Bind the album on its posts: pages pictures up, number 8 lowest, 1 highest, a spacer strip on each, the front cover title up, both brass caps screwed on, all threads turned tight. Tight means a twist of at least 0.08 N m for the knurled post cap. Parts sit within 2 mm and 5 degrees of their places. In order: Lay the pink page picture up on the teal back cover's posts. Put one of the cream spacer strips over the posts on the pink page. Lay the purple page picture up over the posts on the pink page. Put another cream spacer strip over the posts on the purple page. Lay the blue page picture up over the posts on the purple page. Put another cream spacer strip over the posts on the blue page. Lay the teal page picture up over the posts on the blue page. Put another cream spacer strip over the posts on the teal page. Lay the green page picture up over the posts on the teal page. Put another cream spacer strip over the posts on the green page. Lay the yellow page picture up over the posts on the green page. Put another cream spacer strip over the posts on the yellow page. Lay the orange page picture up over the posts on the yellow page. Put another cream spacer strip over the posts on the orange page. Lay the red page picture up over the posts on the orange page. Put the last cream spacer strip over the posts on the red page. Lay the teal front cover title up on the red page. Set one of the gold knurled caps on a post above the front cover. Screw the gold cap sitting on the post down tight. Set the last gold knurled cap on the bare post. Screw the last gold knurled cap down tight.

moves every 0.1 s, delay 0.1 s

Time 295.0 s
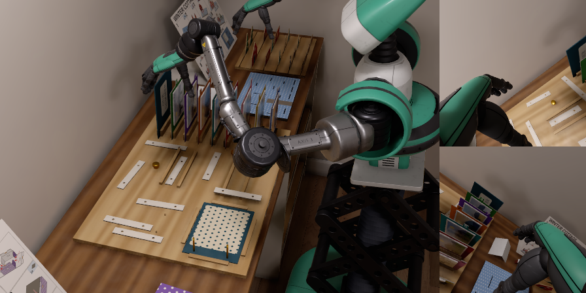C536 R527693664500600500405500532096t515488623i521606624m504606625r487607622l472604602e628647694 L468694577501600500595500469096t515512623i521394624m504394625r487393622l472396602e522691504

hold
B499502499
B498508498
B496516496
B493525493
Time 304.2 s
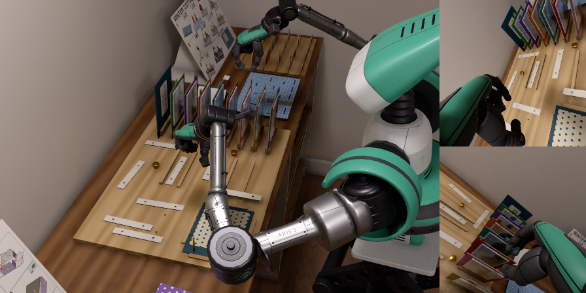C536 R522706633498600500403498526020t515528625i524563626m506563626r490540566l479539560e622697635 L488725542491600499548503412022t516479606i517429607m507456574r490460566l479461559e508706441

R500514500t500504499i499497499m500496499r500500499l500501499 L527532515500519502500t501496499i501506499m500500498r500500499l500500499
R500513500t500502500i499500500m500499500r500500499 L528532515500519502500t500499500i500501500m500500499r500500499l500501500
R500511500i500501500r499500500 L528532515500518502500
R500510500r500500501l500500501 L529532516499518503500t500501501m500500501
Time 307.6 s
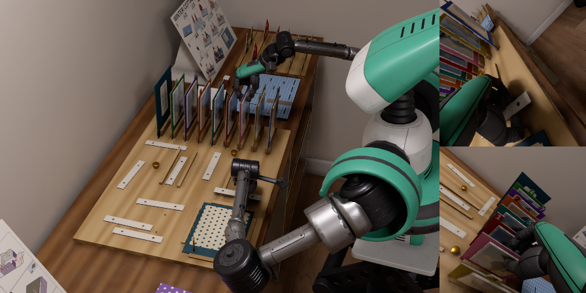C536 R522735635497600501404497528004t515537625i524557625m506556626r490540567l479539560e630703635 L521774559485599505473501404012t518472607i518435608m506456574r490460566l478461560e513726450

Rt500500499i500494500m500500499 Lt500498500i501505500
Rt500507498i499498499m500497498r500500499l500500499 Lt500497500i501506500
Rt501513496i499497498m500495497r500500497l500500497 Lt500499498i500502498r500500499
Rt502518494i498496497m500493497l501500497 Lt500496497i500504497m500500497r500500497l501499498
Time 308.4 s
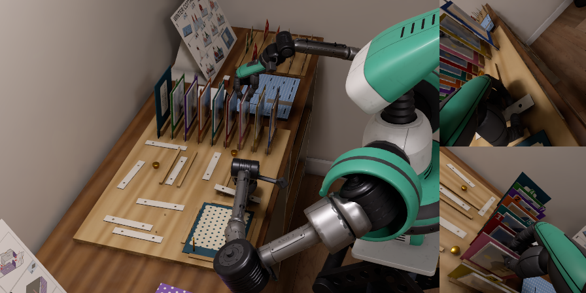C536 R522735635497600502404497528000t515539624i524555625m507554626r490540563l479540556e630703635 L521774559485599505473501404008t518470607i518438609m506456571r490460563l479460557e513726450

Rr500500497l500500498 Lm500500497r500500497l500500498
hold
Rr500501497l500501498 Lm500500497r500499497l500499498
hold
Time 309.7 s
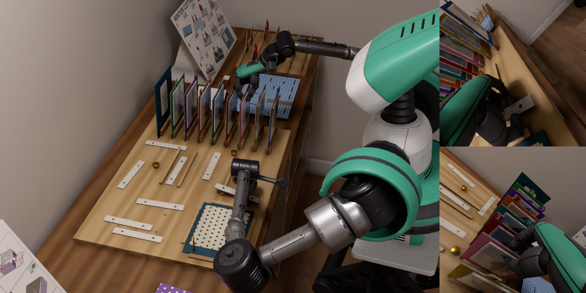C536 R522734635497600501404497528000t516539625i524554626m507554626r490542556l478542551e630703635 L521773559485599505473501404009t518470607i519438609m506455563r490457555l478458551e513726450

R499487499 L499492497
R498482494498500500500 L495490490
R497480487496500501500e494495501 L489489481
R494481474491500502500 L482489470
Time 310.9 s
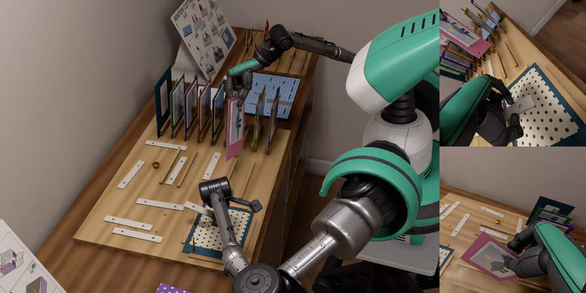C536 R514718601493592460407509537000t516539625i524554626m507554626r490542556l478542551e617705634 L499760522481598506473501404009t518470607i519438609m506455563r490457555l478458551e521709418

R497504478488511490500e483500497 L475488456500500503500
R497506479488511489500 L474488456500500503500
R497508479487511489500 L474488456500500504500
R497509478487511489500 L476490458500500504500
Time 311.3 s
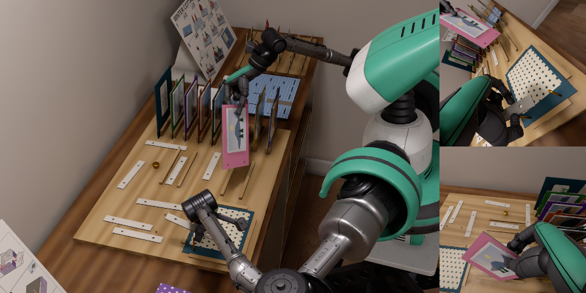C536 R513720591498584445417529548000t516539625i524554626m507554626r490542556l478542551e609706632 L488755504476597507473500404009t518470607i519438609m506455563r490457555l478458551e530699407

R497509478487511489500 L478490462500500503500
R497508478487511489500 L483492471500500502500
R497509478488511490500 L489495481
R497509478488511490500 L495498491500500501500
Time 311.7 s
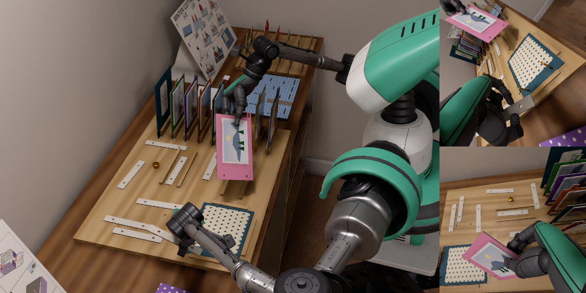C536 R511723581500572431432551552000t516539625i524554626m507554625r490542556l478542551e603709630 L480751490472596508473500404009t518470607i519438609m506455563r490457555l478458551e537692401

R497509478487511490500
R497509478487511489500
R497509478487511489500
R497509478487511490500i498494497m499494497r500501500
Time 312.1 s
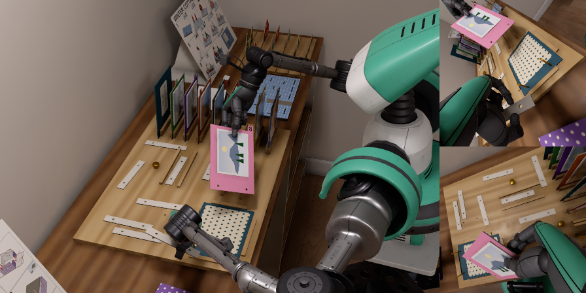C536 R510727571498559419449569551000t516539625i524554626m507554625r490542556l478542551e599712627 L479751488472596508473500404009t518470607i519438609m506455563r490457555l478458551e538691401

R498509477487511490500
R498509477488511489500
R498509477488511489500
R498510477487511489500
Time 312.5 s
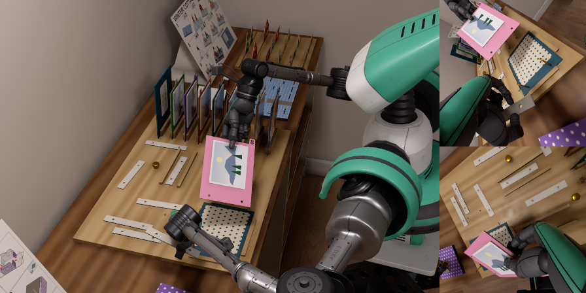C536 R509730561492544411469584544000t516539625i524555625m507554625r490543556l478542551e595717624 L479751489472596508473500404009t518470607i519438609m506455563r490457555l478458551e538691401

R498510477487511490500
R498511477487511490500
R499514477487511490500
R499519478488511490500e501513493 Lt501495497i501508495
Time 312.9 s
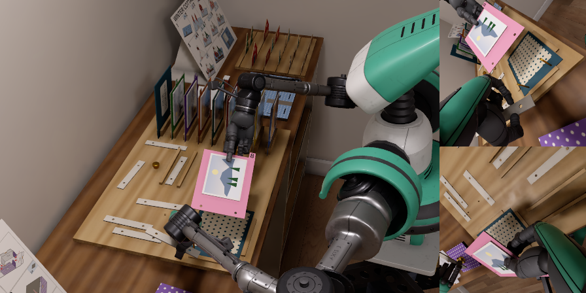C536 R507734551482529406488594531000t516539625i524555625m507554625r490543556l478542551e594722621 L479751489472596508473500404009t518470607i519438609m506455563r490457555l478458551e538691401

R498523479489510491500
R498526484491507493500
R499527488494505495500
R499522493
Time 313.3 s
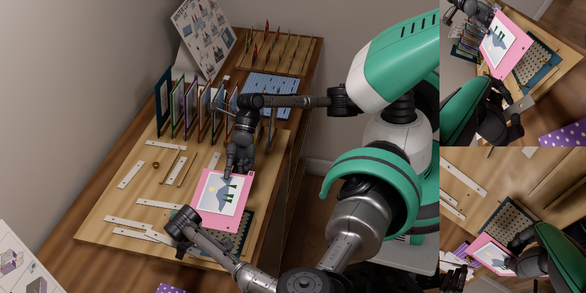C536 R506744544473518405503598518000t516539625i524555625m507554625r490543556l478542551e595728617 L479751489472596508473500404009t519470607i518438608m506455563r490457555l478458551e538691401

R500515497
R500508499500500500500
hold
hold
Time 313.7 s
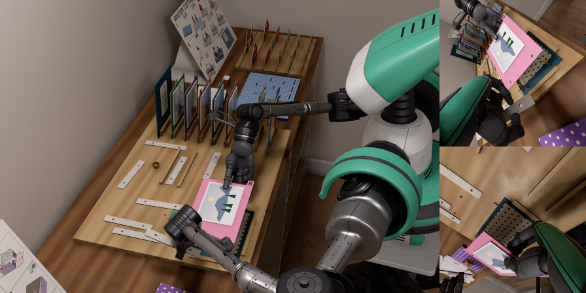C536 R506749542472517405504599516000t516539625i524555625m507554625r490543556l478542551e596731616 L479751489472596508473500404009t519470607i518438608m506455563r490457555l478458551e538691401

hold
R500500500500500501500
R500501499500499502500
R499503498501498503500
R499503498501497503500
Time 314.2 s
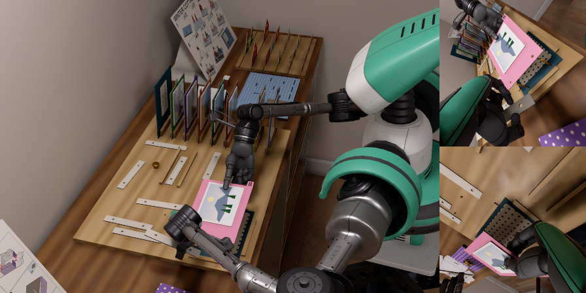C536 R506750542472516405503599516000t516539625i524555625m507554625r490543556l478542551e596732616 L479751489472596508473500404009t519470607i518438608m506455563r490457555l478458551e538691401

R499503498501497502500
R500502498500498502500
hold
hold
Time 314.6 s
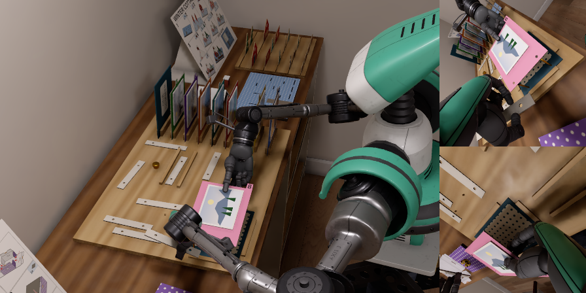C536 R505751541475517405499598518000t516539625i524555625m507554625r490543556l478542551e596732615 L479751489472596508473500404009t519470607i518438608m506455563r490457555l478458551e538691401

hold
hold
R500500500
hold
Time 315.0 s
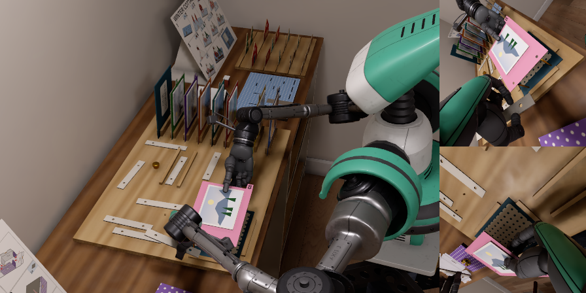C536 R506751541475516404498598517000t516539625i524555625m507554625r490543556l478542551e596732615 L479751489472596508473500404009t519470607i518438608m506455563r490457555l478458551e538691401

R500501500
R500502499 Lt499494497i501508497
R501503499500500501500
R501505500
